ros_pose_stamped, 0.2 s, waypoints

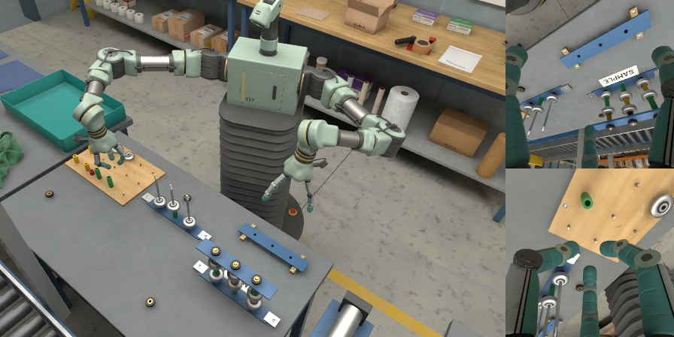R 451 -466 147, -13 6 -99, -93 34 14, 29, tips 0 -23 147, 19 11 147, -19 11 146. L 505 183 232, 13 -17 -98, 39 91 -11, 142, tips 0 82 147, 71 -41 147, -71 -41 147. Base. Camera 1323 220 1136, -70 -13 -70, -24 97 5
right_pose: {position: {x: 0.4512, y: -0.4656, z: 0.1472}, orientation: {x: 0.570, y: -0.818, z: -0.061, w: 0.037}}
right_gripper: {position: 0.0290}
right_thumb: {thumb_x: 0.0000, thumb_y: -0.0227, thumb_z: 0.1470}
right_index: {index_x: 0.0193, index_y: 0.0111, index_z: 0.1470}
right_middle: {middle_x: -0.0193, middle_y: 0.0115, middle_z: 0.1463}
left_pose: {position: {x: 0.5047, y: 0.1826, z: 0.2323}, orientation: {x: 0.195, y: 0.975, z: -0.071, w: 0.078}}
left_gripper: {position: 0.1421}
left_thumb: {thumb_x: 0.0000, thumb_y: 0.0820, thumb_z: 0.1466}
left_index: {index_x: 0.0711, index_y: -0.0411, index_z: 0.1465}
left_middle: {middle_x: -0.0711, middle_y: -0.0410, middle_z: 0.1465}
base: {forward: 0.0000, left: 0.0000, turn_left: 0.000}

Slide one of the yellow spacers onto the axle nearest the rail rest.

right_pose: {position: {x: 0.4319, y: -0.5239, z: 0.1273}, orientation: {x: 0.575, y: -0.817, z: -0.039, w: 0.022}}
right_gripper: {position: 0.0289}
right_thumb: {thumb_x: 0.0000, thumb_y: -0.0228, thumb_z: 0.1470}
right_index: {index_x: 0.0192, index_y: 0.0110, index_z: 0.1470}
right_middle: {middle_x: -0.0194, middle_y: 0.0116, middle_z: 0.1463}
left_pose: {position: {x: 0.5047, y: 0.1827, z: 0.2322}, orientation: {x: 0.195, y: 0.975, z: -0.070, w: 0.078}}
